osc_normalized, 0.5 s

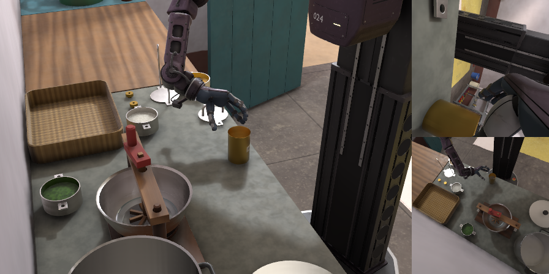R 327 -117 82, 11 86 -50, -99 13 0, 75, tips 12 -5 104, 17 80 107, 3 84 105, -10 84 102, -23 81 89. Base. Camera 993 802 782, -45 -70 -55, -84 55 -1

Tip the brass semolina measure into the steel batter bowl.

[0.029, 0.242, -0.206, 0.000, 0.000, 0.000, -0.86, 0.000, 0.000, 0.000, 0.000, 0.000, 0.000, 0.000, 0.000, 0.000, 0.000, 0.000, 0.000, 0.000, 0.000, 0.000, 0.000, 0.000, 0.000]
